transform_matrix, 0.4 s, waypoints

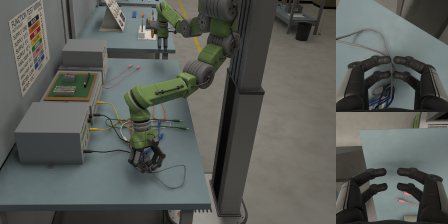R 250 -544 94, 0 0 -100, -1 100 0, 20, tips 18 -18 131, 18 18 130, -18 18 130, -18 -18 130. L 336 533 38, -15 25 -96, 88 48 -1, 4, tips 18 10 131, 18 -10 130, -18 -10 131, -18 10 131. Base. Camera 354 1445 781, -7 -87 -49, -100 5 5
right matrix: -1.000 -0.009 -0.003 0.250 -0.009 1.000 -0.001 -0.544 0.003 -0.001 -1.000 0.094; gripper: 0.020; thumb: 0.018 -0.018 0.131; index: 0.018 0.018 0.130; middle: -0.018 0.018 0.130; ring: -0.018 -0.018 0.130
left matrix: -0.452 0.880 -0.147 0.336 0.843 0.475 0.252 0.533 0.292 -0.010 -0.956 0.038; gripper: 0.004; thumb: 0.018 0.010 0.131; index: 0.018 -0.010 0.130; middle: -0.018 -0.010 0.131; ring: -0.018 0.010 0.131
base: 0.000 0.000 0.000

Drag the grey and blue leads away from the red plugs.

right matrix: -1.000 -0.009 -0.003 0.250 -0.009 1.000 0.000 -0.544 0.003 0.000 -1.000 0.094
left matrix: -0.452 0.880 -0.147 0.337 0.843 0.475 0.252 0.533 0.292 -0.010 -0.956 0.042; gripper: 0.000; thumb: 0.018 0.003 0.130; index: 0.018 -0.002 0.131; middle: -0.018 -0.004 0.130; ring: -0.018 0.005 0.130
